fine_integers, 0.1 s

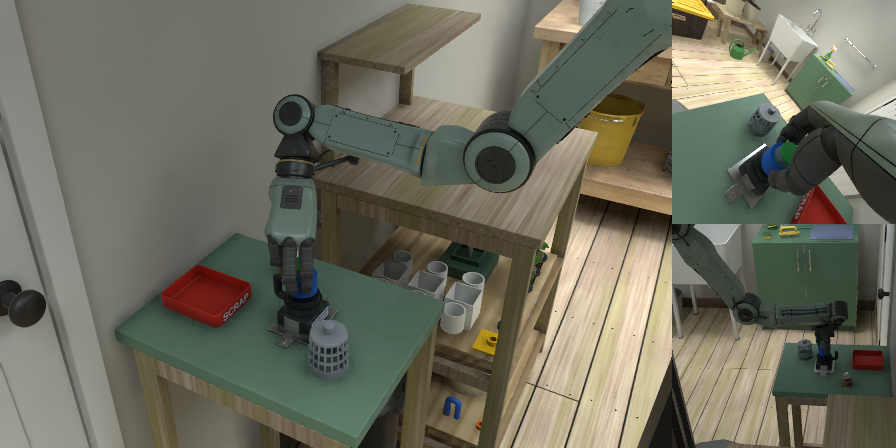R 581 0 105, 0 0 -100, -13 99 0, 42, tips 19 24 149, 31 85 150, 8 86 150, -13 51 67. Camera 328 860 772, 19 -82 -53, -97 -23 1
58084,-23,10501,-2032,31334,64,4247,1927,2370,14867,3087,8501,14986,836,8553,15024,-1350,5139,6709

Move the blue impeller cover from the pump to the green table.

58090,-26,11491,-2014,31339,56,2750,2127,5070,14167,2887,7201,14686,736,7153,14524,-1345,5055,6761
